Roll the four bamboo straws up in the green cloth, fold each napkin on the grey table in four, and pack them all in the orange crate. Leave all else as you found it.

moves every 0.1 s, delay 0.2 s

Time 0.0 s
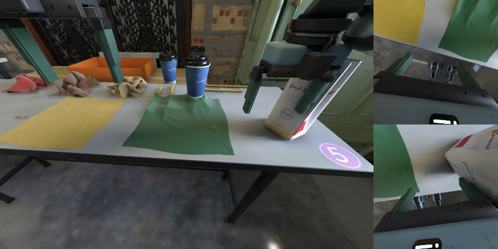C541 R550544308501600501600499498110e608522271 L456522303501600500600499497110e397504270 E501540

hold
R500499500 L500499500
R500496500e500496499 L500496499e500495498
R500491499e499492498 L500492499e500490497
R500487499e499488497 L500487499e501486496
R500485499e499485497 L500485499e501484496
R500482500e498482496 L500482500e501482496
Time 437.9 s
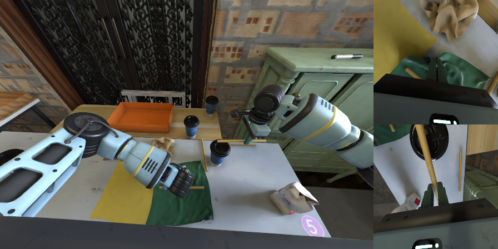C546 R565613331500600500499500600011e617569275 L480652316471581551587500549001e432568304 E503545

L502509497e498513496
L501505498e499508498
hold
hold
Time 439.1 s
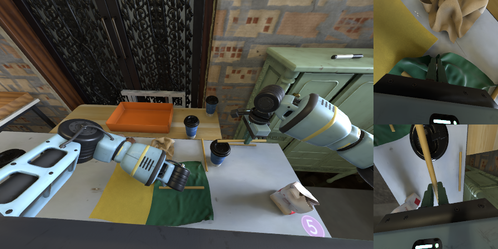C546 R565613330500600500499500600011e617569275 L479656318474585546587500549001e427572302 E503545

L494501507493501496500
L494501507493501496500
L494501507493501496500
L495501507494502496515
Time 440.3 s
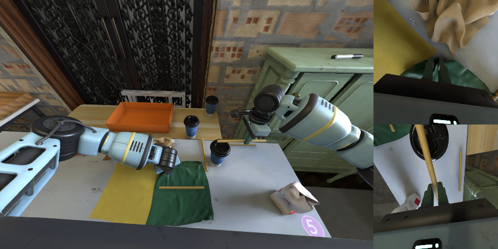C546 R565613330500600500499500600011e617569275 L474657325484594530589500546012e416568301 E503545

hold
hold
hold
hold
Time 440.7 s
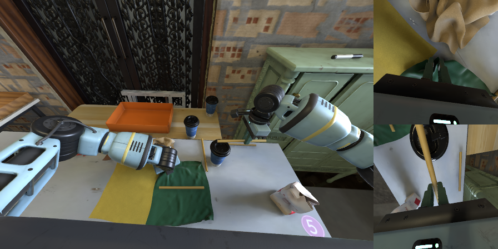C546 R565613330500600500499500600011e617569275 L474657325484594530589500546012e416568301 E503545

hold
hold
hold
hold
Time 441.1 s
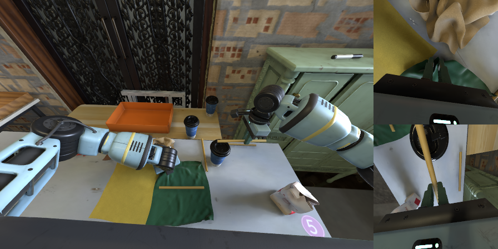C546 R565613330500600500499500600011e617569275 L474657325484594530589500546012e416568301 E503545

hold
hold
hold
hold
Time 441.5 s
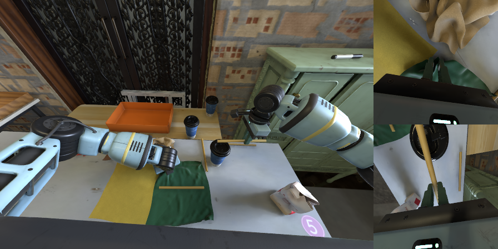C546 R565613330500600500499500600011e617569275 L474657325484594530589500546012e416568301 E503545

hold
hold
hold
hold
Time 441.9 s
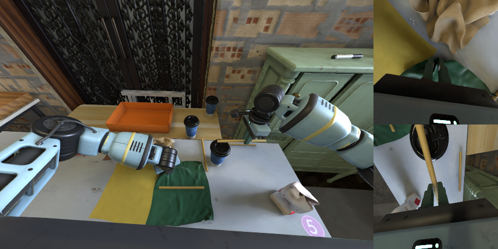C546 R565613330500600500499500600011e617569275 L474657325484594530589500546012e416568301 E503545

hold
hold
hold
hold
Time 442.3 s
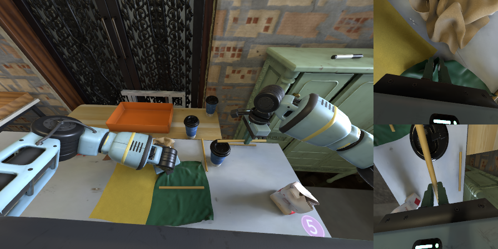C546 R565613330500600500499500600011e617569275 L474657325484594530589500546012e416568301 E503545

hold
hold
hold
hold
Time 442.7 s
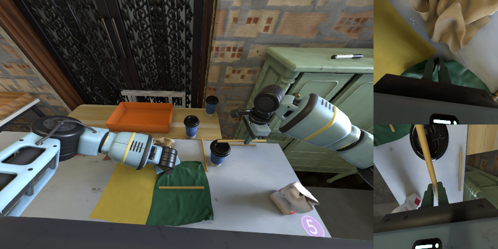C546 R565613330500600500499500600011e617569275 L474657325484594530589500546012e416568301 E503545

hold
hold
hold
hold
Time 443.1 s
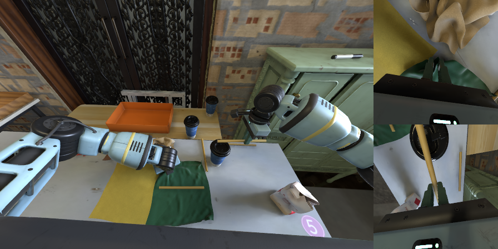C546 R565613330500600500499500600011e617569275 L474657325484594530589500546012e416568301 E503545

hold
hold
hold
hold
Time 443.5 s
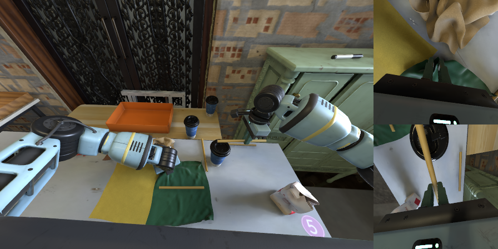C546 R565613330500600500499500600011e617569275 L474657325484594530589500546012e416568301 E503545

hold
hold
hold
hold
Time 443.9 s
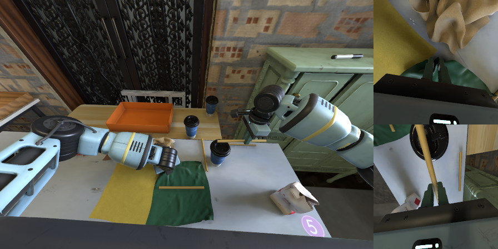C546 R565613330500600500499500600011e617569275 L474657325484594530589500546012e416568301 E503545

hold
hold
hold
hold
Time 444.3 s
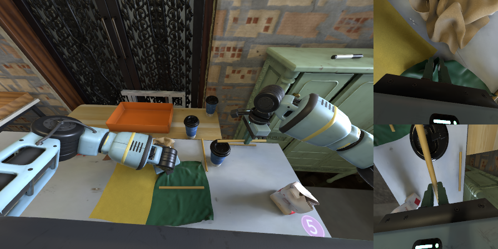C546 R565613330500600500499500600011e617569275 L474657325484594530589500546012e416568301 E503545

hold
L500500500500500500512
hold
hold
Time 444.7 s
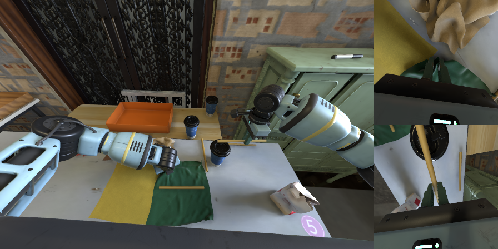C546 R565613330500600500499500600011e617569275 L474657325484594530589500546015e416568301 E503545

hold
hold
hold
hold
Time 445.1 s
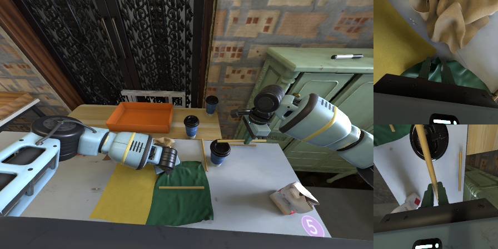C546 R565613330500600500499500600011e617569275 L474657325484594530589500546024e416568301 E503545

hold
hold
hold
hold
